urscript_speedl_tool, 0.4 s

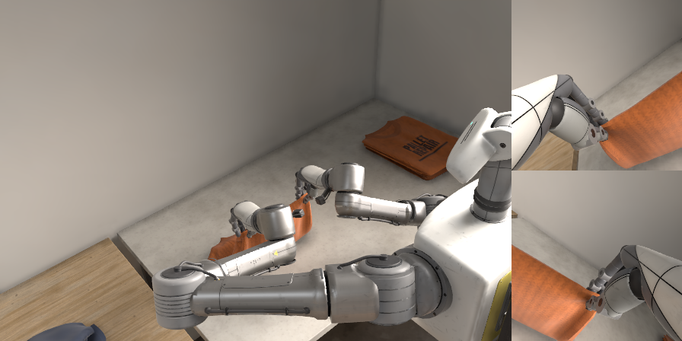R 58 995 1189, -21 94 26, -58 -34 74, 3, tips 16 37 135, 26 55 136, 6 57 137, -11 51 131. L -110 994 1058, -21 94 26, 58 33 -74, 2, tips 16 -35 135, 26 -52 135, 9 -55 137, -11 -52 132. Base. Camera 1195, -5 60 80, 100 8 0

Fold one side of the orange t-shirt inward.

speedl(in_tool([-0.001, -0.158, 0.088, 0.07, 0.00, 0.00]), a=5) # right
rq_move(255) # right
set_thumb([0.000, 0.000, 0.000]) # right
set_index([0.000, 0.000, 0.000]) # right
set_middle([0.000, 0.000, 0.000]) # right
set_ring([0.000, 0.000, 0.000]) # right
speedl(in_tool([0.000, 0.157, 0.088, -0.06, 0.00, 0.00]), a=5) # left
rq_move(255) # left
set_thumb([0.000, 0.000, 0.000]) # left
set_index([0.000, 0.000, 0.000]) # left
set_middle([0.000, 0.000, 0.000]) # left
set_ring([0.000, 0.000, 0.000]) # left
set_base([0.000, 0.000, 0.000])
